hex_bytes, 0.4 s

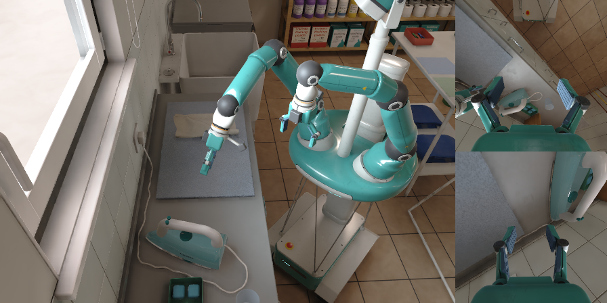R -67 908 870, -32 86 -39, -15 -46 -88, 57. L 229 755 860, 0 100 0, 74 0 -67, 96. Camera 1080, 1 69 72, 100 -1 0

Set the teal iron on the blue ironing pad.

8E1C39A146796ED8E9721800800800800800800000
